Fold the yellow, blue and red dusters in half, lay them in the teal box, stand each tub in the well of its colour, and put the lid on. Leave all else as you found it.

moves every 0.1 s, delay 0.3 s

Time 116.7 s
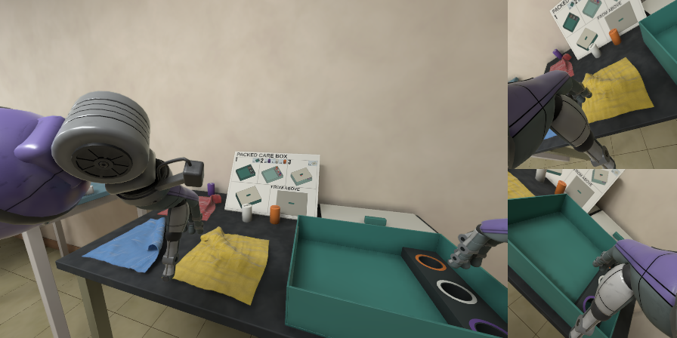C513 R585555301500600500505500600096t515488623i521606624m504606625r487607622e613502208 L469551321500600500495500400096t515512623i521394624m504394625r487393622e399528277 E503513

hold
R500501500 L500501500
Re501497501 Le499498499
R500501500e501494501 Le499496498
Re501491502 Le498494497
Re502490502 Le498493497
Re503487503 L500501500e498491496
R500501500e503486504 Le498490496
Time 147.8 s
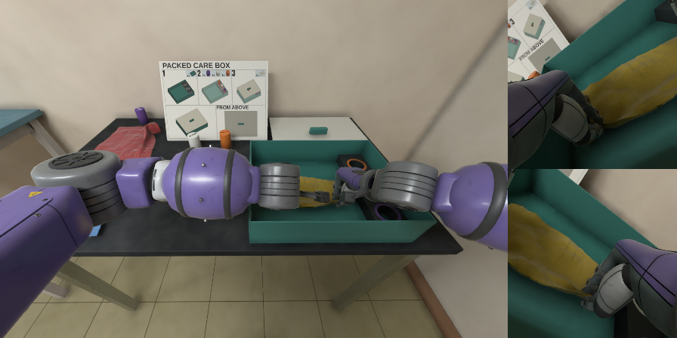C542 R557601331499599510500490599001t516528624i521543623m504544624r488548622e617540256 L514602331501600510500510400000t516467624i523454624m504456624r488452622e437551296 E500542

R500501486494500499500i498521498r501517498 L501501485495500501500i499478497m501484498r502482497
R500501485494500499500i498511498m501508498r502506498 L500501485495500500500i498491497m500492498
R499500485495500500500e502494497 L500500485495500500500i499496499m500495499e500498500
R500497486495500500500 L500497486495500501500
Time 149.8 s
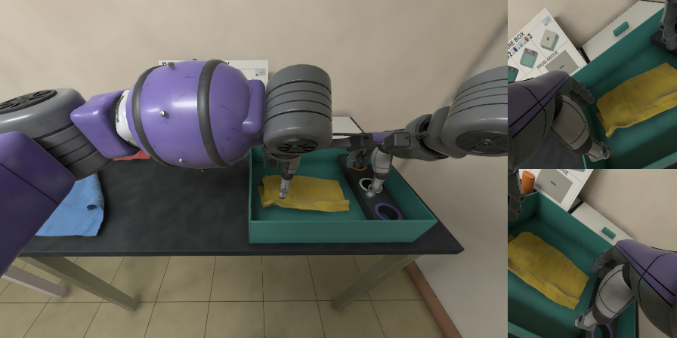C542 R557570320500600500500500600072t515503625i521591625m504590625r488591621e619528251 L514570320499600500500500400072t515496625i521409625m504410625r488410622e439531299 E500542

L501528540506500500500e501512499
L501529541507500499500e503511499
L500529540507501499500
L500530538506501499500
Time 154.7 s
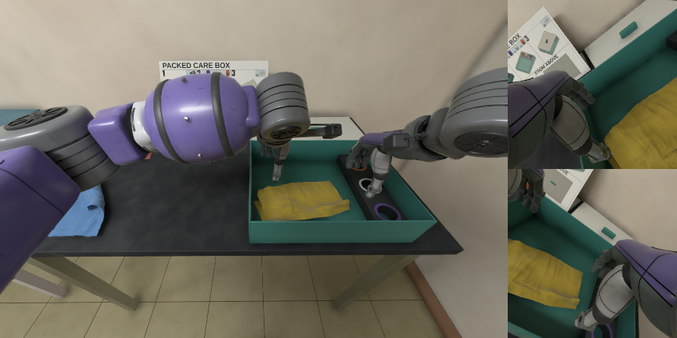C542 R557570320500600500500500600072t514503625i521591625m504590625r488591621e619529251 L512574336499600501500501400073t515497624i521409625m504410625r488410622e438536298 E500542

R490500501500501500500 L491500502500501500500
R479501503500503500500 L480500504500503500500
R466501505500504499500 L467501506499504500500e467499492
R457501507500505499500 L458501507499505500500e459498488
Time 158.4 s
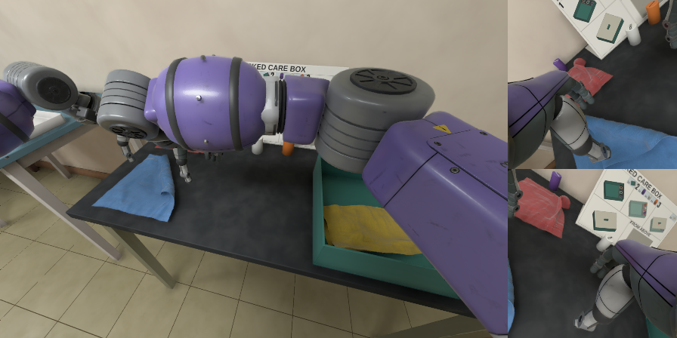C542 R466575334500600500540500592072t515503625i521591625m504590625r488591621e530525297 L424575352500600500460500408072t515497624i521409625m504410625r488410622e385536263 E500542

B503507518
hold
hold
hold
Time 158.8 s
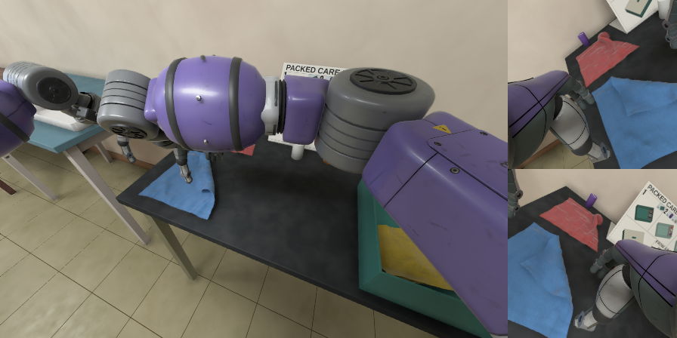C542 R466575334500600500540500592072t515503625i521591625m504590625r488591621e532525297 L425575352500600500460500408072t515497624i521409625m504410625r488410622e386536263 E500542

hold
hold
hold
R499501501 L500501500
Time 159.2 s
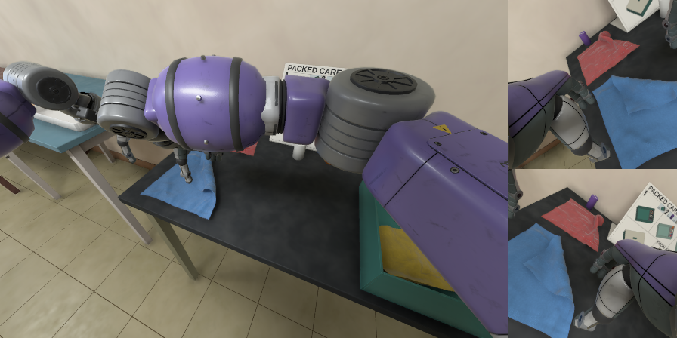C542 R466575334500600500540500592072t515503625i521591625m504590625r488591621e530525297 L424575352500600500460500408072t515497624i521409625m504410625r488410622e384536263 E500542

R495505505499497502500 L500505500
R489509509498494505500 L501511501
R483515514497491507500 L502518501
R478520519495488509500 L502524501
R475522522495487510500 L501526501
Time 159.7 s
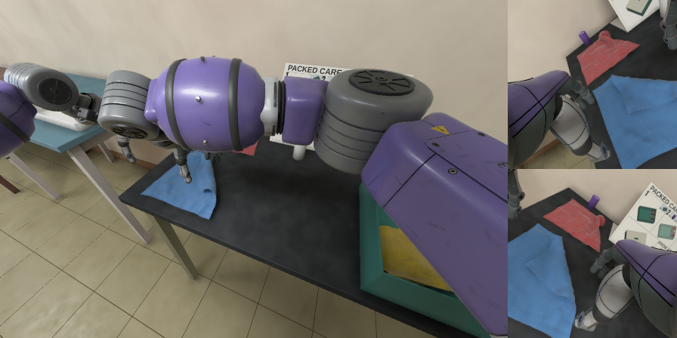C542 R465575334500600500539500592072t515503625i521591625m504590625r488591621e530526298 L424575352500600500460500408072t515497624i521409625m504410625r488410622e385536263 E500542

R475523522495487511500 L501526502
R475527521495487511500 L502530501500501500500
R477530520496488510500 L502533501
R484532514498492508500 L501533501
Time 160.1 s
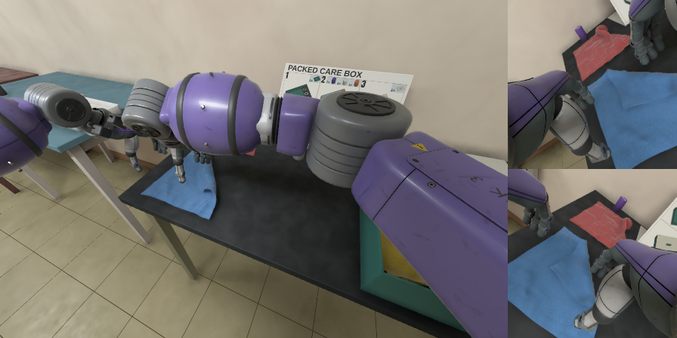C542 R456583342488599492523511597072t515503625i521591625m504590625r488591621e528532297 L425585353500600500460500408072t515497624i521409625m504410625r488410622e385539263 E500542

R490533508499495505500 L501533501
R496527504 L501526500e502506501
R498520501500499501500 L500520500
R500510500 L500510500
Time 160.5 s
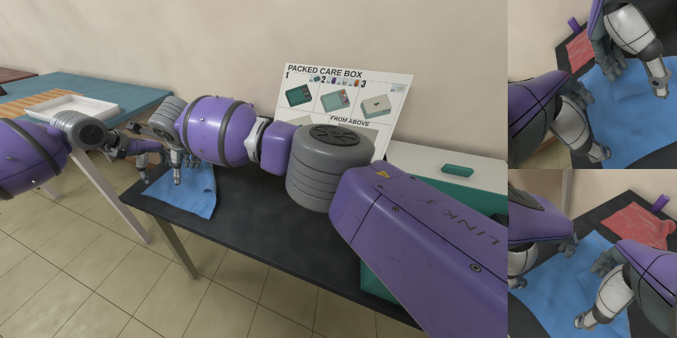C542 R446595349476596482504519598072t515503625i521591625m504590625r488591621e522541295 L426598353500600499459499409072t515497624i521409625m504410625r488410622e386544263 E500542

hold
hold
hold
R500501500 Lm500499501
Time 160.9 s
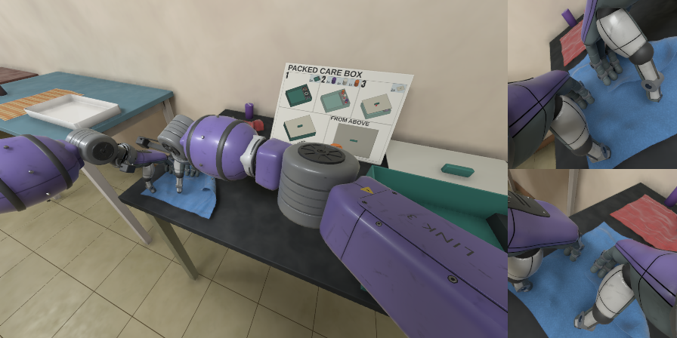C542 R445604350475595481501520598072t515503625i521591625m504590625r488591621e520546293 L426607353500600500459500409072t515497624i521409625m504410625r488410622e387546264 E500542

R501501501r499500500
R509501503e508497504
R517501506
R523501507
R524501507r499501501
R525501508
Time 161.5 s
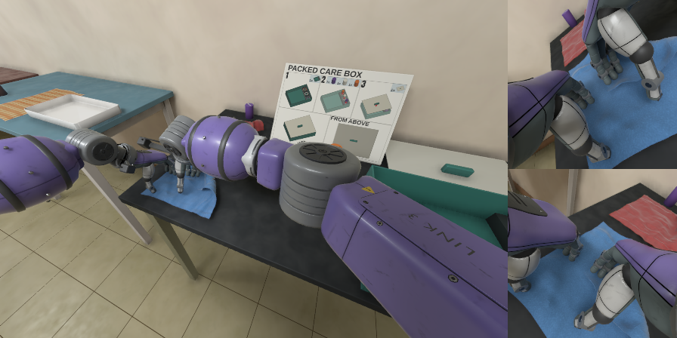C542 R446604351475595481502520598072t515503625i521591625m504590625r488590621e522546294 L426607353500600500459500409073t515497624i521409625m504410625r488410622e387546264 E500542

R524501508
R524501507r499502500
R524501507
R525501508
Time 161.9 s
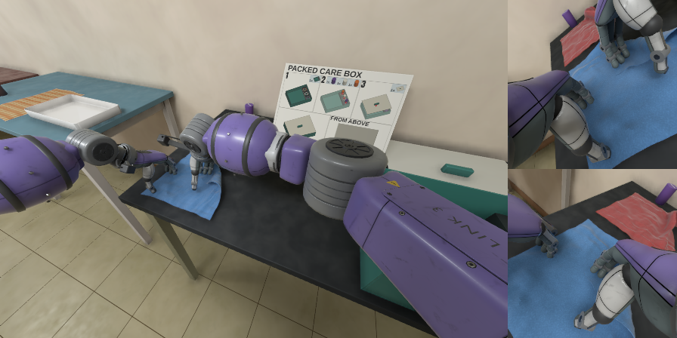C542 R455604353475595482502519598072t515503625i521591625m504590625r488590622e531546296 L426607353500600500459500409072t515497624i521409625m504410625r488410622e387546264 E500542

R525501508r499502500e519497503
R525501508
R525501508r498503500 Lm500498500
R524501508
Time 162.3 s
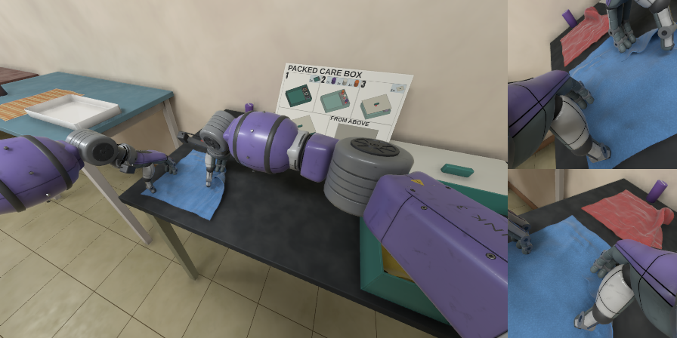C542 R466604357475595482502519598072t515503625i521591625m504590625r488590622e540547298 L426607353500600500459500409072t515497624i521409625m504410625r488410622e387546264 E500542

R524501508
R524501508r500501499
R525501508
R524501507
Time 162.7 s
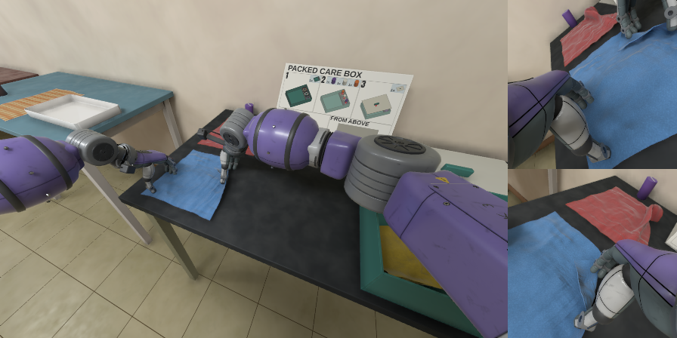C542 R477604360475595482502520598072t515503625i521590625m504590625r487591622e548546298 L426607353500600500459500409073t515497624i521409625m504410625r488410622e387546264 E500542

R523500507499501500500
R524500508
R523497508r500500501e514495499 L500498500
R515485505e512487500 L500485500
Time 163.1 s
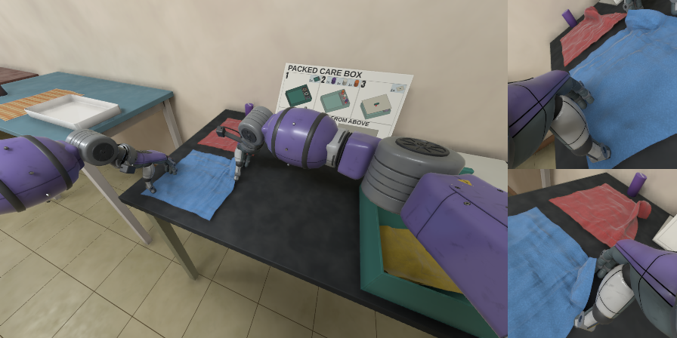C542 R487604363475595481502520598072t515503625i521590625m504590625r487592621e555547297 L426607353500600500459500409073t515497624i521409625m504410625r488410622e387546264 E500542

R503471498501501499500r500499500e507483502 L500471500
R488466485502505496500 L500465499m500501500
R476469472503508493500 L500467498
R469473464504510491500 L500470497
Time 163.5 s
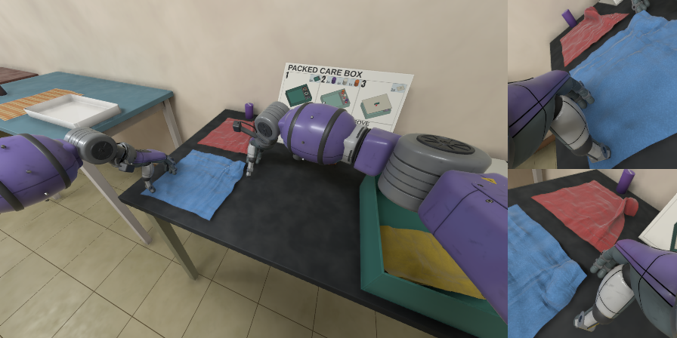C542 R495603365475595481503520598072t515503625i521591625m504590625r487592621e561544297 L426606353500600500459500409073t515497624i521409625m504409625r488410622e387545264 E500542

R467476461504512491500 L500474497
R466478461504512491500 L501475497
R465479461504512490500e460480502 L501475497
R468481464504511491500e457481500 L500478497
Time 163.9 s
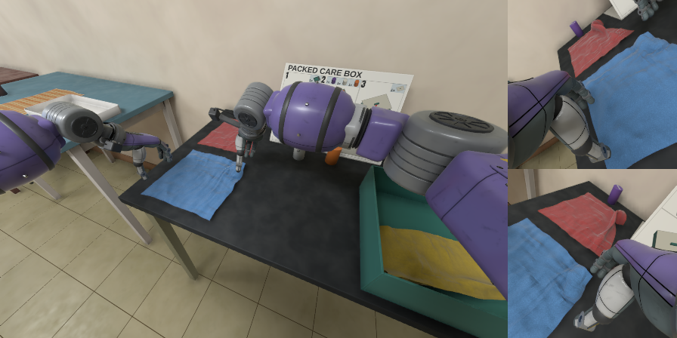C542 R488588356481597488514515598072t515503625i521591625m504590625r487591621e559536298 L426590352500600500459500409073t515497624i521409625m504409625r488410622e385541263 E500542

R472483468504510492500e460484497 L500480497
R479487474503508494500 L501485498
R485490482501505495500 L501489499
R491495490500503497500
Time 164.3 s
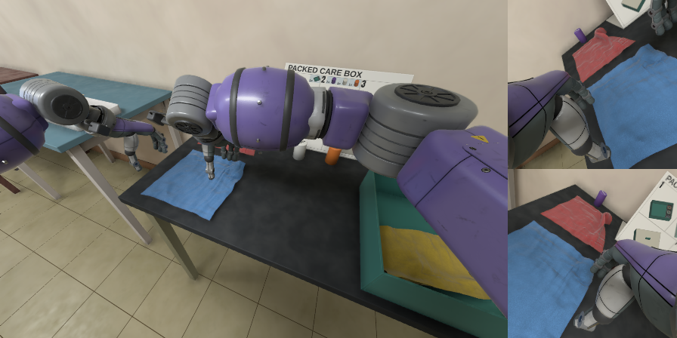C542 R475579340493600497533506594072t515503625i521591625m504590625r487591621e543529299 L426580351500600500459500409073t515497624i521409625m504409625r488410622e384538262 E500542

L500498500
hold
hold
R503508507 L502508506
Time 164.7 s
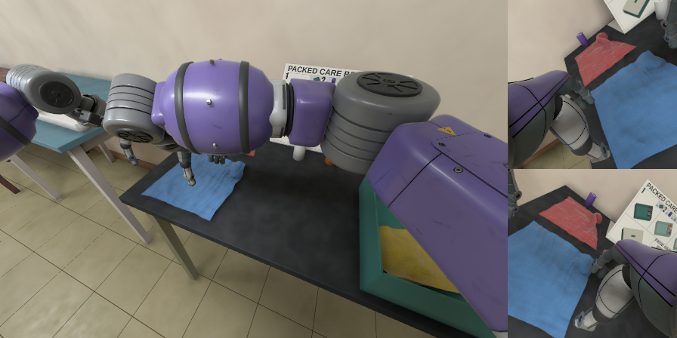C542 R468575332500600500541500591072t515503625i521591625m504590625r487591621e532526298 L427576350500600500459500409073t515497624i521409625m504409625r488410622e384536262 E500542

R506518514500499500500 L505518513500499500500
R510529522500498500500 L510529521
R512535527 L512534525501499500500
R513539529501498501500e508528501 L512539526501498500500
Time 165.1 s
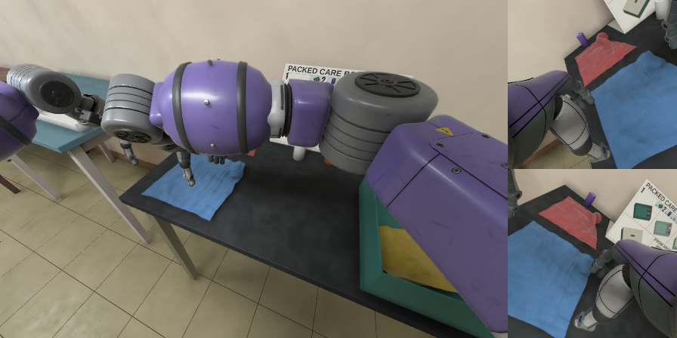C542 R468576333500600500541500591072t515503625i521591625m504590625r487591621e532527298 L427576351500600500459500409073t515497624i521409625m504409625r488410622e385537263 E500542

R512539526e507530499 L511540525e519514520
R509538519500499500500e503532497 L508538518
R506534512e500528496 L505533511
R502528505 L502527504
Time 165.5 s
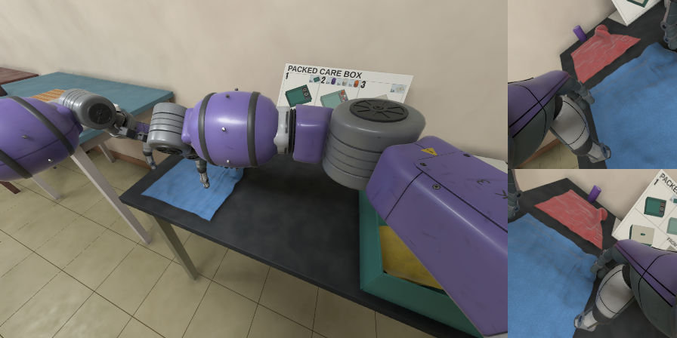C542 R473590344500600500539500592072t515503625i521591625m504590625r487591621e535535298 L431590361500600500461500408073t515497624i521409625m504409625r488410622e391543271 E500542

R500519501 L500519501
R500510500 L500511500
hold
hold
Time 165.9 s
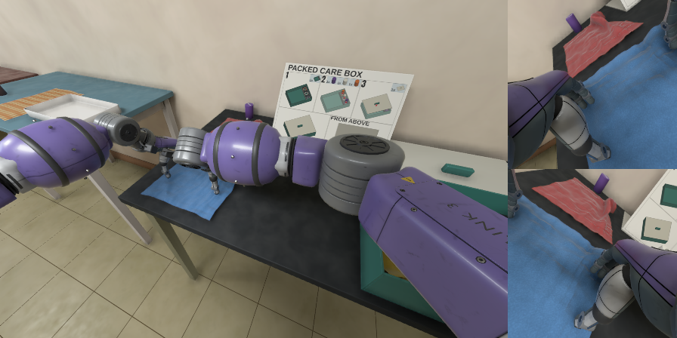C542 R476604349500600499538501592072t515503625i521591625m504590625r487591621e536546297 L434604366500600500462500408073t515497624i521409625m504409625r488410622e397548276 E500542

Rt501502500i500497500m500497501r500496500 Lt500497500i500503500m500503500r500503500
R501502501t501504500i500495500m500495501r500494500 L500502501t500495500i500506500m500505500r500505500
R501502502i500495500r500494500 L501502503t500495500r500505500
R501502503t500504500i500495500m500495500r500494500 L501502503t500495500i500506500m500505500r500505500
R501502503t500505500i500495500m500495500r500495500 L501503503t500495500i500505500m500505500r500505500
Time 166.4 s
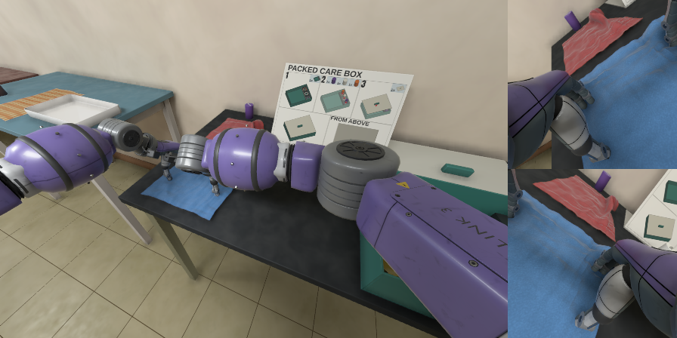C542 R476607349500600500538500592072t515503625i521590625m504590625r487590621e535548297 L434607367500600501462501408072t515496624i521410625m504410625r488410622e397549276 E500542

R502502503i500495500m500495500r500495500 L501503503t500494500i500505500m500505500r500505500
R502502504t500505500i500495500m500495500r500495500 L502503504i500505500m500505500r500505500
R502502504500500500500t500505500i500495500m500495500r500495500 L502502504t500494500i500505500m500505500r500505500
R501502504t500505500i500495500m499495500r500495500 L501503504t500494500i500505500m500504500r500505500
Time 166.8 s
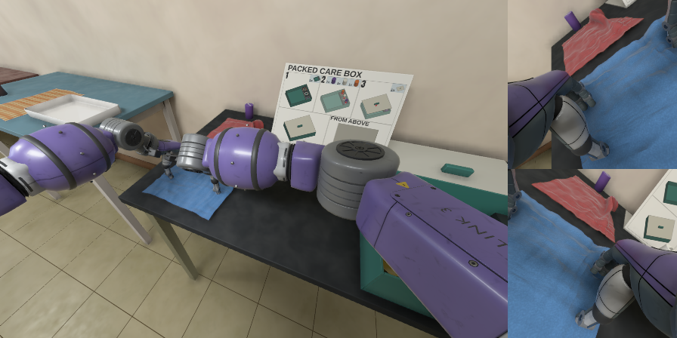C542 R476607351500600500538500592063t515506624i521583625m504585625r487582621e535548297 L434607368500600501462501408063t515494624i521417625m504415625r488417622e398549277 E500542

R502502504i500495500m500495500r500495500 L501503504t500494500i500505500m500504500r500505500
R502502504t500506500i500495500m500495500r500496500 L501502504i500505500m500504500r500505500
R502502504i500495500m500496500r500495500 L502502504t501494500i500504500m500504501r500505500
R502502504t500506500i500495500m500496500r500496500 L502502504t501494500i500504500m500504501r500505500
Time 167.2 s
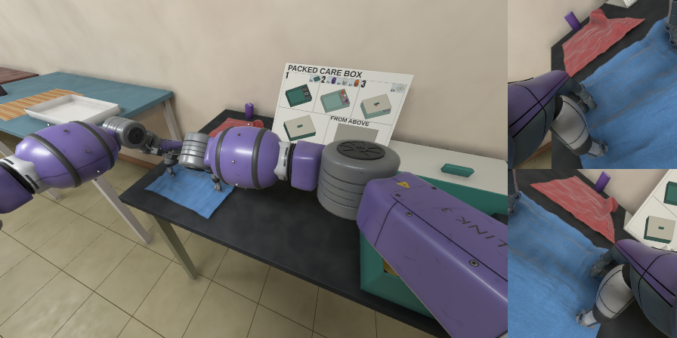C542 R477607352500600500538500593057t515507624i521578625m504581625r487577621e535547297 L435607369500600501462501408055t515490624i521422625m504420625r488422622e400549278 E500542

R502502504t500506500i500495500m500496500r500496500 L501502504i500504500m500504500r500505500
R502502505t501507500i500495500m500496500r500496500 L501502504t500494500i500504500m500504500r500505500
R502502505i500495500m500496500r500496500 L502502504i500504500m500504500r500505500
R502502504t501507500i500495500m500496500r500496500 L502502504t500494500i500504500m500504500r500505500
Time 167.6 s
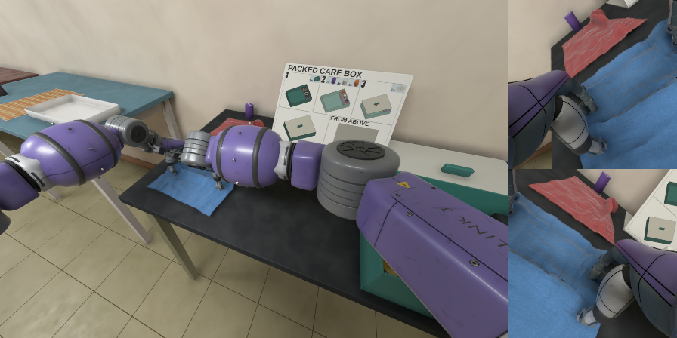C542 R477607354500600500538500593049t514509624i521571625m504574625r487570621e535547297 L436607371500600501462501408044t515487624i521429625m504426625r488430622e401549279 E500542

R502502504t500507500i500495500m500496501r500496500 L502502504t500493500i500504500m500504500r500505500
R502502505t500507500i500495500m500496501r500496500 L502502505i500504501m500504501r500505500
R502502505t500508500i500495500m500496500r500496500 L502502505t501498500i500504501m500504501r500505500
R502502505t500508500i500495500m500495500r500496500 L502502505i500504500m500504500r500505500
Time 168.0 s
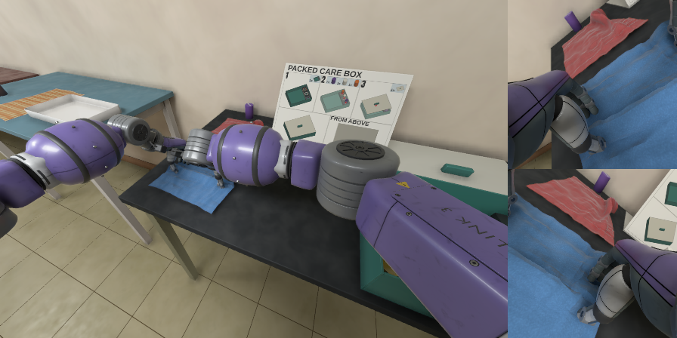C542 R478607355500600500538500593040t515512624i521565625m504569625r487565621e535547297 L436607372500600500462500408038t514485625i521434625m504431625r488436622e403549281 E500542

R502502505t500503500i500495500m500495500r500496500 L502502504i500505500m500505500r500505500
R502502505i500495500m500495500r500496500 L502502504i500505500m500505500r500505500
R502502505i500495500m500495500r500496500 L502502505i500504500m500504500r500505500
R502502504i500495500m500495500r500495500 L502502505i500505500m500505500r500505500
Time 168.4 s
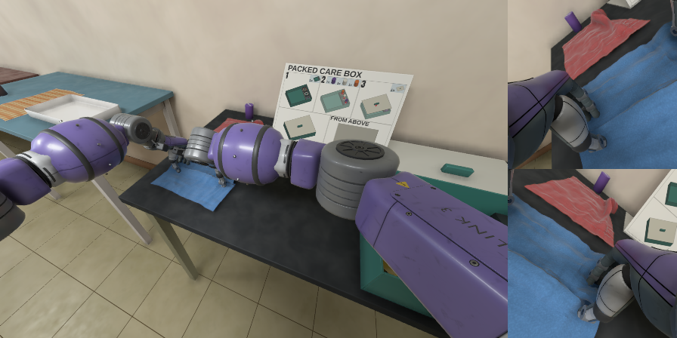C542 R478607357500600500538500593032t515514625i521559626m504563625r487560621e535547297 L437607374500600500462500408030t515484625i521441625m504438625r488442622e404550282 E500542

R502502504i500495499m500495500r500495500 L502502504i500504500m500504500r500505500
R502502505i500495499m500495500r500495500 L502502504i500504500m500504501r500504500
Ri500496499m500495500r500495500 L501502503i500504499m500504500
Rm500495500r500495500 L501502503m500505500
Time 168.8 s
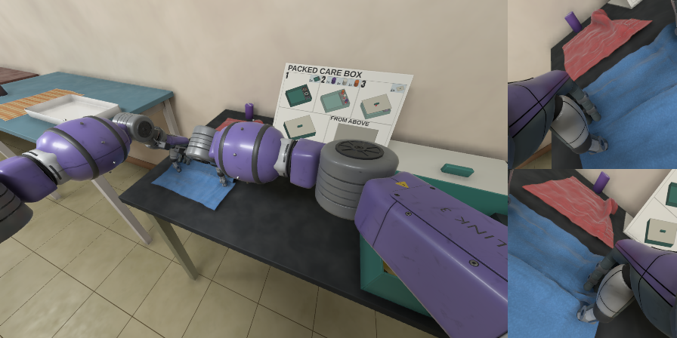C542 R479607358500600500538500593027t514512625i521552626m504557625r487555621e535547297 L438607375500600500462500408027t515487625i521447625m504444625r488449622e406550283 E500542

R501502502m500495500 Li500502499m500505500
Rt501512499i500501500m500499499 L500503501t500489499i500498500m500499500
Rt501520498i500496499m500498499 L500503500t501481498i500502500m501501499
Rt502526496i499492497m500496498 Lt501475496i499506498m501503498
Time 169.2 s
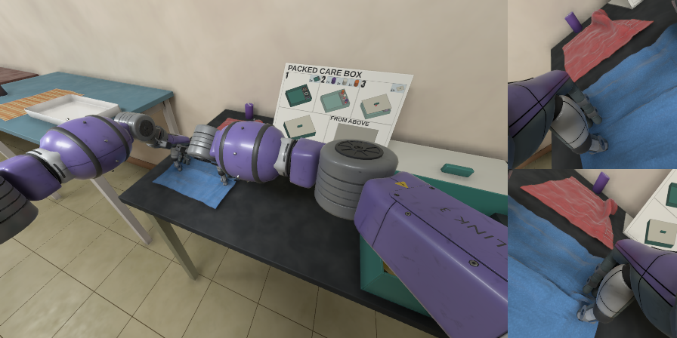C542 R479607359500600500538500593021t514513625i521547624m504551625r487549622e534547297 L438607376500600500462500408022t515488625i521452624m504449625r488453622e407550284 E500542

Rt502525494i499491496m500495498 Lt502473495i499511496m500505498
Rt502518495i499493496m500494498 Lt501478495i499510495m500506498
Lm500506498
Lt502482495m501505499
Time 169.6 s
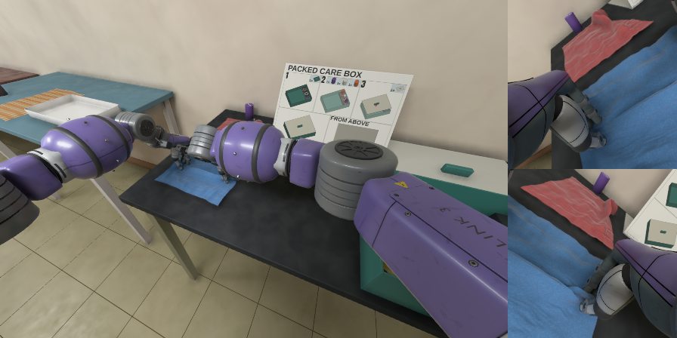C542 R479607359500600500538500593003t515528624i521544623m504547624r487547621e534547297 L438607376500600500462500408009t515476624i521453624m504451624r488453622e407550284 E500542

Rt501516495 Lt502482495i499505498
hold
Lt501482495
Li497503499
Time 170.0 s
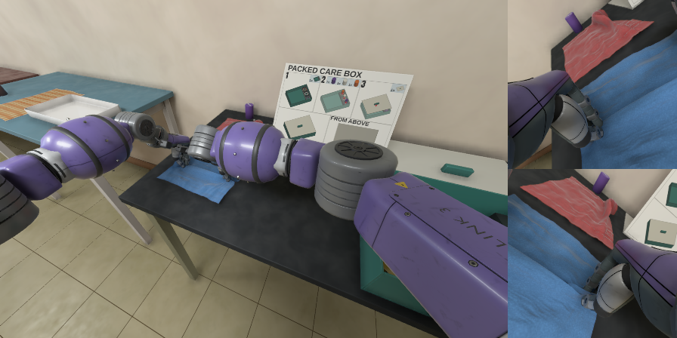C542 R480607359500600500538500593000t515531623i521545623m504545624r487547621e534547297 L438606376500600500462500408000t515470624i521458622m504455624r488453622e407550284 E500542

Rt501515496i499492497m501498499r500501500 Lt501485495i498502499
Rt501507498i500503501m500508501r499509502 L500503501t501494498i499494502m499493501r499491501
R501500501t500493500i501522503m499519502r499524502 L500502501t500509501i502476505m499481502r499477501
R501499501t499484501i501533503m500528502r500530500 Lt499519501i501463504m499470502r499470500
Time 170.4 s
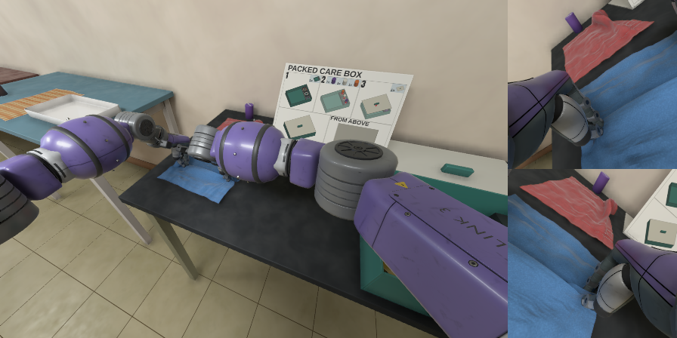C542 R480607359500600500538500593000t515531623i521545624m504544624r487547621e534547297 L438606376500600500462500408000t516467624i522459622m505455625r488453622e407550284 E500542

Rt499482501i500529500m501524500r501521499 L499501500t500521501i500468501m500472501r501478499
R500499500i498525498m501515500r501511498 L500500500t500513500i498476498m500480499r501489499
R499497500t500496500i498513497m500508500r501504499 L500497501t500504500i498482496m500487498
R499488500i500503499m500504500 L500488501i500496499m500492498
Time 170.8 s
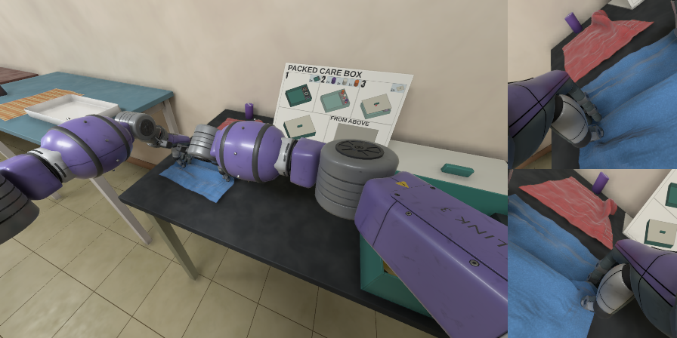C542 R480607359500600500538500592011t516529623i521554626m503557625r486563623e535547297 L438606376500600500461500408010t515470624i522447626m504443626r487437623e407550284 E500542

R499477499i501497501 L499477499i501502501m500499500
R497466493 L497466493i501506502m500503501
R494460485i500497501 L494459485m500504501
R491461476e504479503 L490460476500499500500
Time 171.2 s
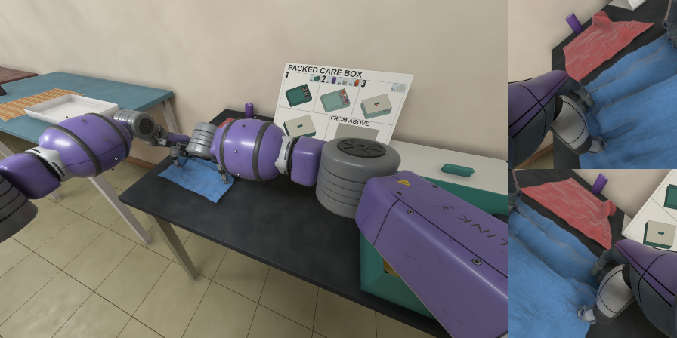C542 R480604359500600500538500592052t515514624i520584624m504579625r488580621e535546297 L438604376500600500462500408056t515486624i520415623m504417624r488421622e407549284 E500542

R488464471e502480502 L488464470
R488468471e500480501 L488468470
R489474474499500500500e496477501 L489474474
R491479479e497480500 L492478480
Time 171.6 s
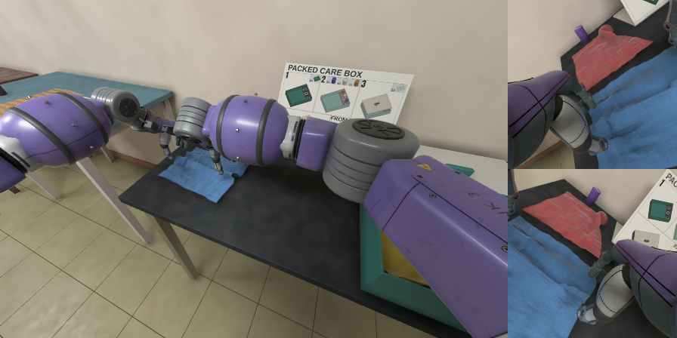C542 R477589353500600501538500592050t515514624i521579626m504579625r488580621e537539298 L436589370500600501462501407051t515486624i521421625m504420625r488421622e399543279 E500542

R494485485e496488500 L494485485
R497492493 L497493493e495494494
hold
hold
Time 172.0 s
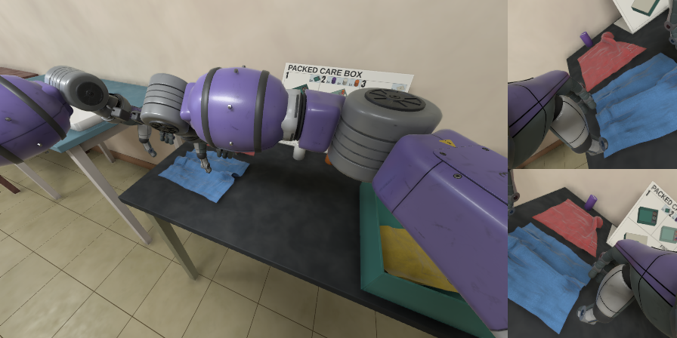C542 R473577342500600500538500593050t515514624i521579626m504579625r488580621e537530299 L431577359500600501462501407051t515486624i521421625m504420625r488421622e390538270 E500542

L500501500
R500502501501501500500 L500502501
R500508503503502500500 L500508505502502499500
R500517506506503501500 L501517511505504498500
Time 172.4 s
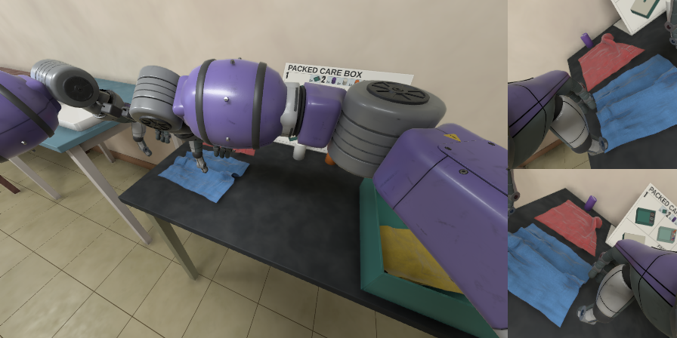C542 R472575340500600500538500592050t515514624i521579626m504579625r488580621e536529299 L430575357500600501462501407051t515486624i521421625m504420625r488421622e389536268 E500542

R499528509509505501500 L502527517507507496500
R499535511511507501500 L503535521509508495500
R498539511511507501500 L502540520509507496500
R498540509510506501500e491534494 L502541516507506497500
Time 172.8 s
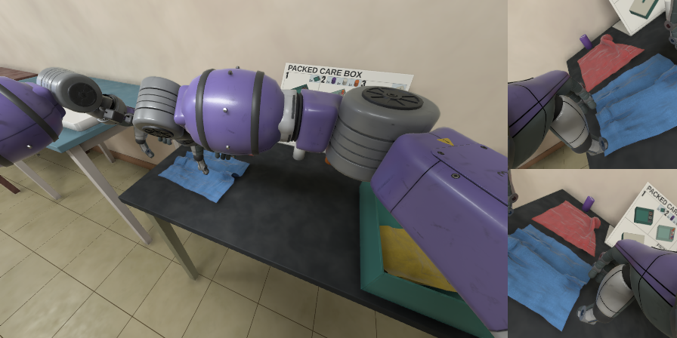C542 R472579342500600505540496591050t515514624i521579626m504579625r488580621e536531299 L430579360502600504460504409051t515486624i521421625m504420625r488421622e389538269 E500542

R499537505507503501500e494538493 L501537510505504498500
R500532502504502500500e496531493 L501531506503502499500
R501524501e496519495 L501523502
R500517501e499515495 L500517500
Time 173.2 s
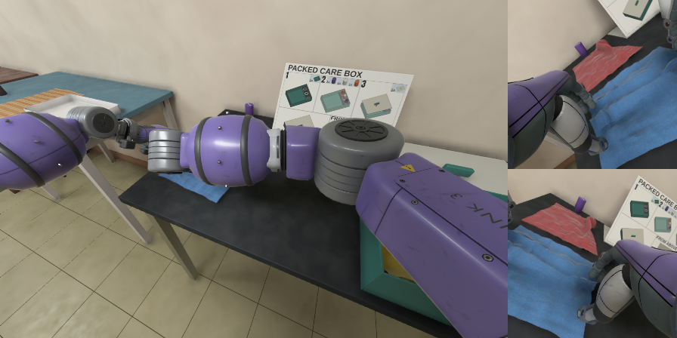C542 R472592346500598518548484586050t515514624i521579626m504579625r488580621e532542297 L432592367508599513452516414051t515486624i521421625m504420625r488421622e393547271 E500542

R500508500 L499509500
L500503500
hold
hold
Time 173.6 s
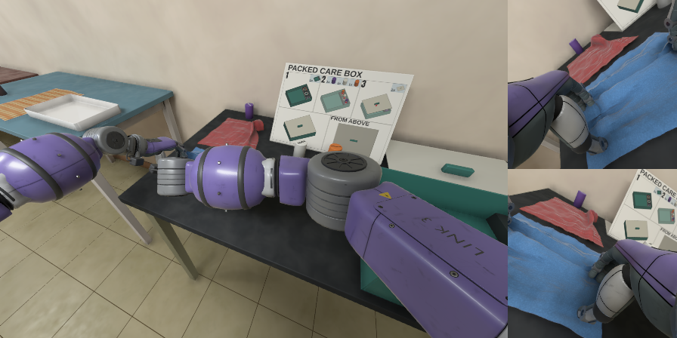C542 R472605348500597523551480584050t515514624i521579626m504579625r488580621e531552295 L432605370510598517449519416051t515486624i521421625m504420625r488421622e395553272 E500542

R497502495t500498501 L496503493
R493502489 L492503485500500499500
R490502484t500496501 L488503480
R488502481t499493501 L487502478
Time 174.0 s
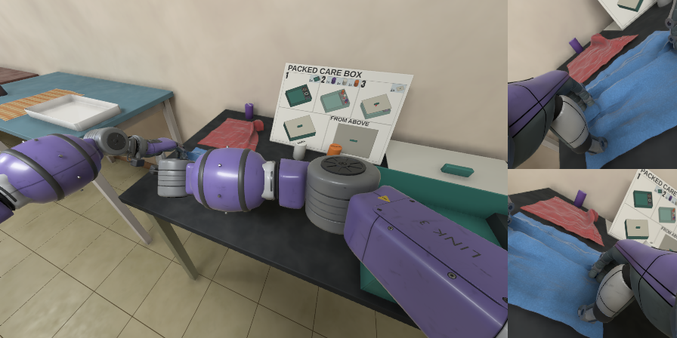C542 R471605347500597523551480584048t515516624i521579626m504579625r488580621e531553295 L432605370510598517449519416050t515485624i521421625m504420625r488421622e395553272 E500542

R489502481t499491500 L487502479t500507501
R489502481t499490500 L487502478t500509501e485492481
R489502482499499500500t498488500 L487502478
R488502481t498488500 L487502478t500511500
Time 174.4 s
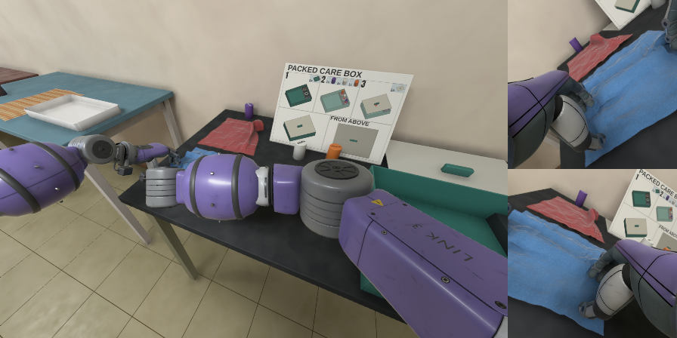C542 R468605341500597523551480584044t516520624i521579626m504579625r488580621e529554294 L427605362510598517450520416045t515480624i521421625m504420625r488421622e390552265 E500542

R489501481 L487502478t500511500
R489499483t499489500 L488499479t500511500
R492486488t499489501e494491501 L492487486
R497471495499499499500 L497472494499500500500t500507500
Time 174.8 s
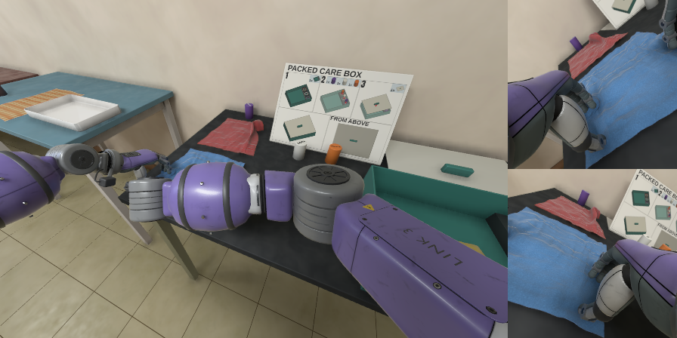C542 R463605334499597523550480584047t515517624i521579626m504579625r488580621e526555292 L422605354510598517450520416048t515483624i521421625m504420625r488421622e384549257 E500542

R502458501494498499500t500502500 L502458501496498502500t500499500
R504454503490497499500t501507500e506463511 L505454504492497504500t500495500
R504456504488497500500t501508500e506453511 L507456506491496505500t500494500
R504462504488497500500e505457507 L506463506491496505500
